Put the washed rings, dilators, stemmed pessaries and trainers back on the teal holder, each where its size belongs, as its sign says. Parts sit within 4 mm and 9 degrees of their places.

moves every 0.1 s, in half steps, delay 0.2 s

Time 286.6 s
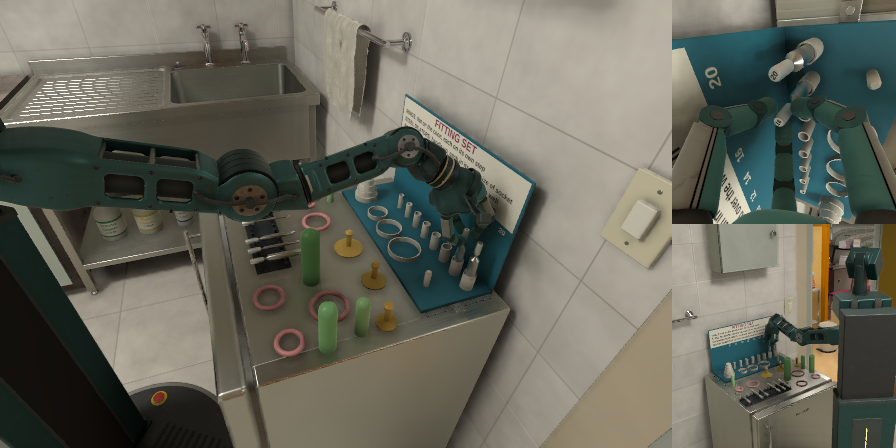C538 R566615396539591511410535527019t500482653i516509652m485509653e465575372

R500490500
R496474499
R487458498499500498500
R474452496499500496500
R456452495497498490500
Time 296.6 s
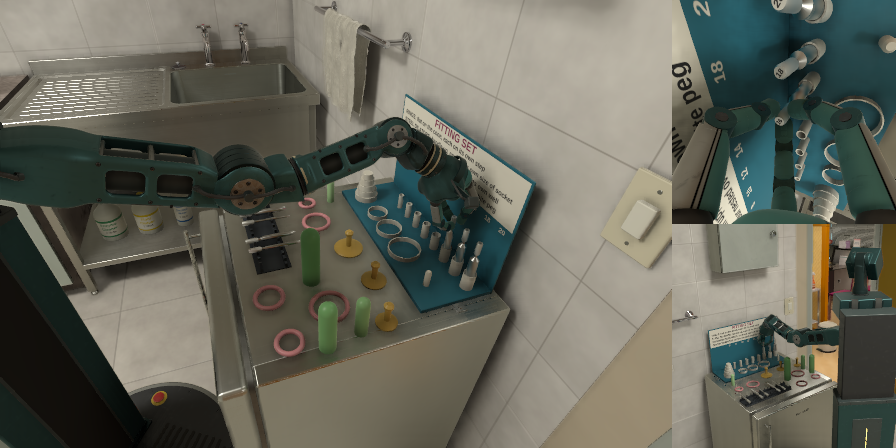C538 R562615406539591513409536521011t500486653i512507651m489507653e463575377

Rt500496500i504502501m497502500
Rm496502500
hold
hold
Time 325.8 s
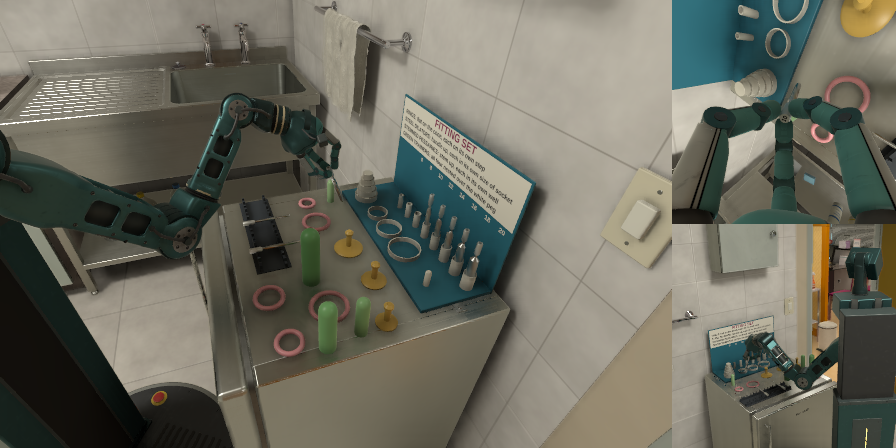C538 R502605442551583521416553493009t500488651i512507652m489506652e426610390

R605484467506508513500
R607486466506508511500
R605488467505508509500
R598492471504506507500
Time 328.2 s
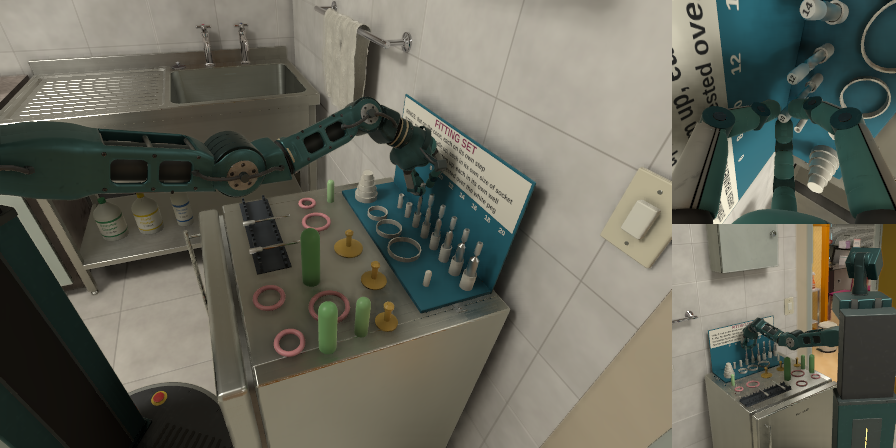C538 R552613436540589522408540506010t500487651i512507652m489506653e457575389

hold
Ri497498499m504498498
Rt500501500i499499500m501499500
Rt500499500i501500500m499500500
Rt500498500i501501500m499501500
Rt500497500i502501500m499501500
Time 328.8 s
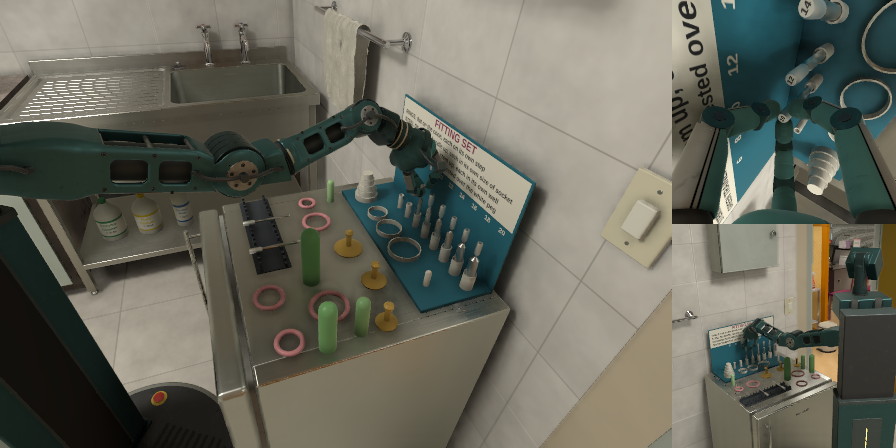C538 R552613436540589522408540506011t500487651i512507653m488507653e457575389

Rt500497500i502501500m498501500
Ri503501500m497502500
Rt500498501
Rt500498501
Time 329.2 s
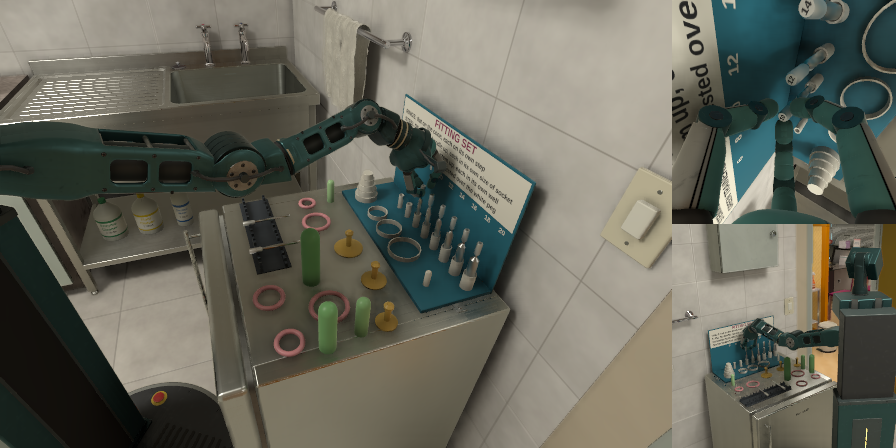C538 R552613436540589522408540506015t500484651i514508653m487508653e457575389

hold
R500498500m499501499
R497484497
R490468495
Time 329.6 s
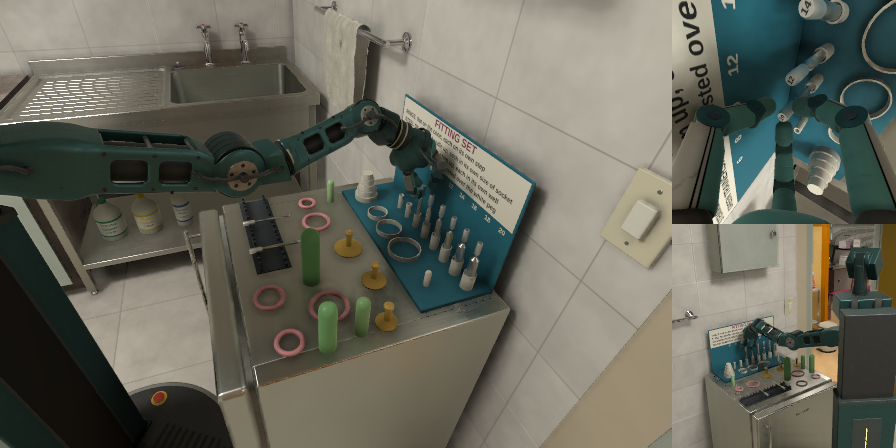C538 R552613436540589522408540506020t500482652i516509653m484509653e457575389

R476464491499500498500
R460472487499498496500
R438490482498496494500
R419504475497496490500
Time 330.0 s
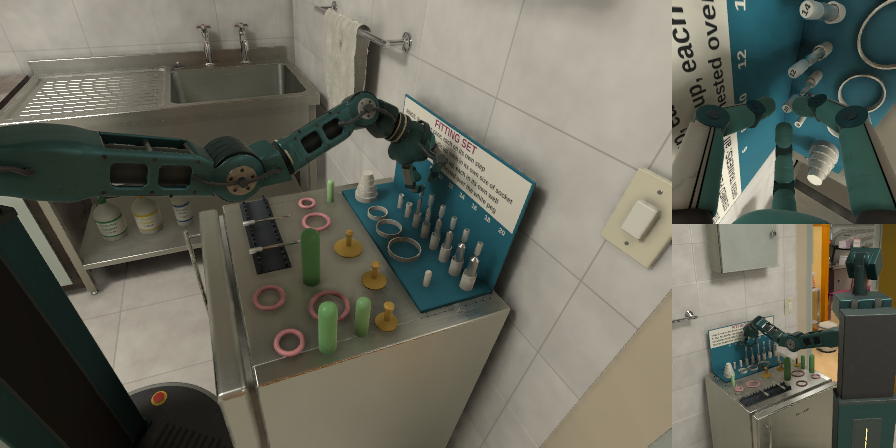C538 R549607435541588522409541506020t500482652i516509653m484509652e454582388

R403514472496494489500
R396518470496494487500
R392522469495494485500
R390524470495494485500
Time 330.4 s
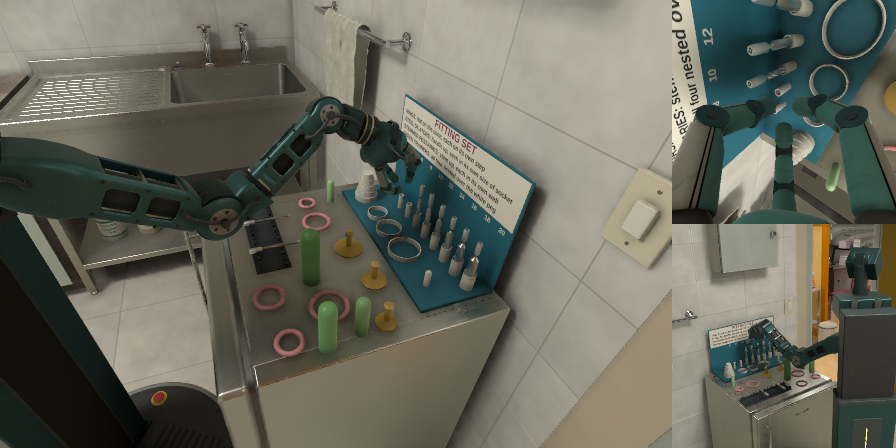C538 R531608429547585522412548502021t500482652i516509653m484509652e441604383

R392524469495494485500
R394524470497492484500
R394524470497492482500
R394526468495492483500
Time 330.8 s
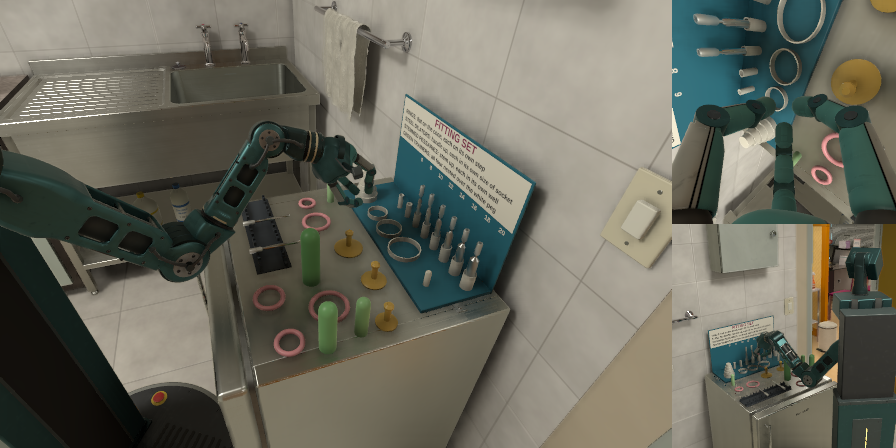C538 R506613422557579523419559496021t500482652i516509653m484509652e421620375

R392528469495494483500
R392528471495494483500
R394530470495492485500
R394534470497492484500
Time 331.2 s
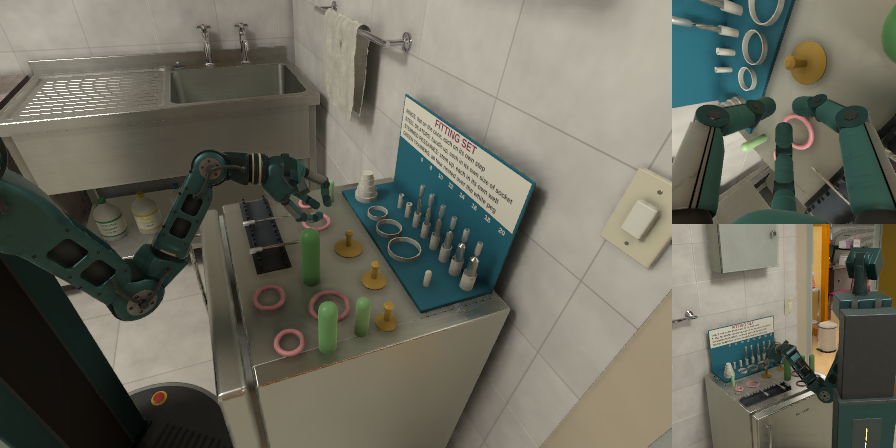C538 R486617416565573523427568491021t500482652i516509653m484509652e401630360

R396536470497494484500
R397540472495494485500
R407540472496494487500
R419540477496494489500
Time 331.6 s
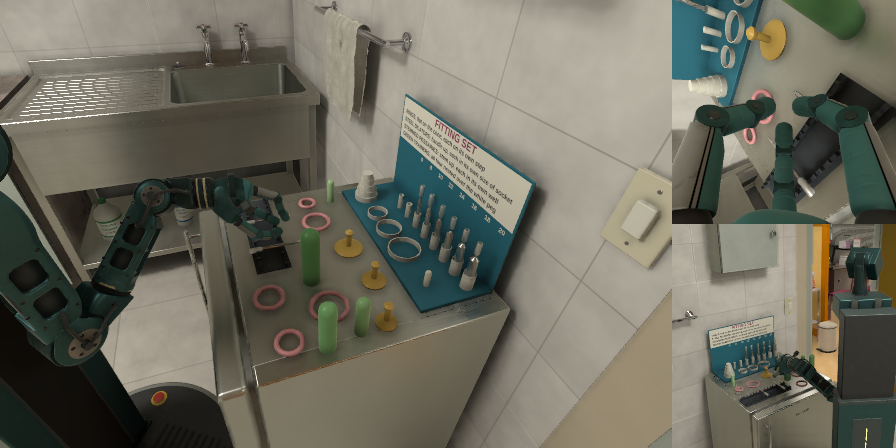C538 R464624409572565525436575485021t500482652i516509653m484509652e386632338

R443538484499494490500
R464534492500496492500
R482524497499498496500
hold
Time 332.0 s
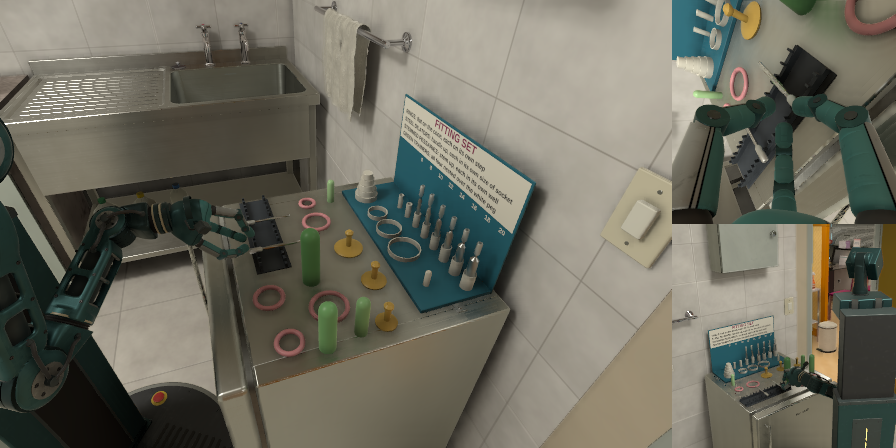C538 R449631405576559527444580482021t500482652i516509653m484509652e386629323

hold
hold
R512510505
R526520509
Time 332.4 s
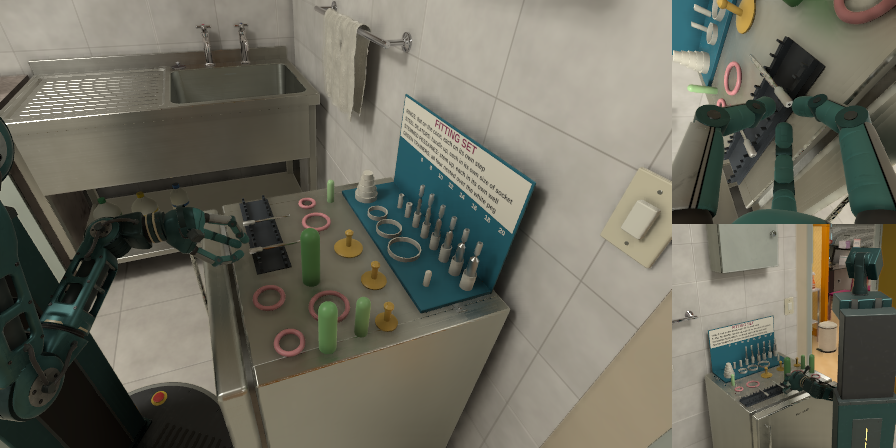C538 R448633405576559527444581481021t500482652i516509653m484509652e386629322

R531522511
R528520510500498500500
R518512505
R507506502
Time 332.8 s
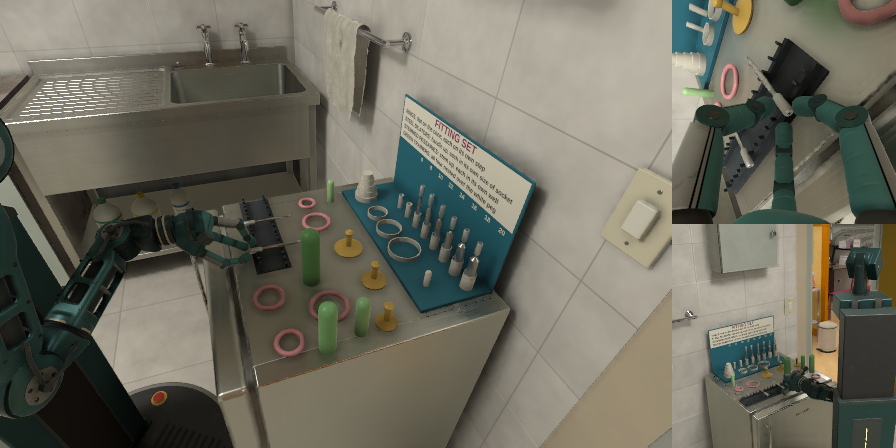C538 R453637406576559527444581481021t500482652i516509653m484509652e384629325

hold
Ri501501500
hold
R500500500
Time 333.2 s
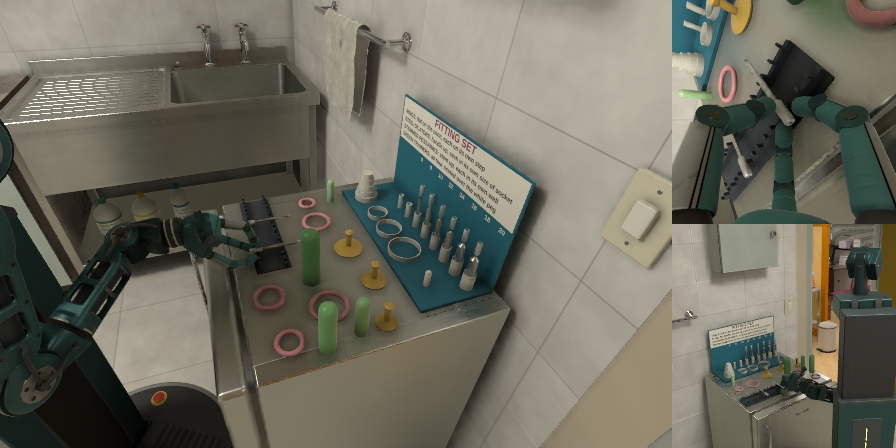C538 R454638407576559527444581480021t500482652i516509652m484509652e383629325

Rt500505500i497498500m503498500
hold
Rt500505500m504498500
Rt500500499i496498500m504498500
Rt500499499m504498500
Ri501500500m504498500
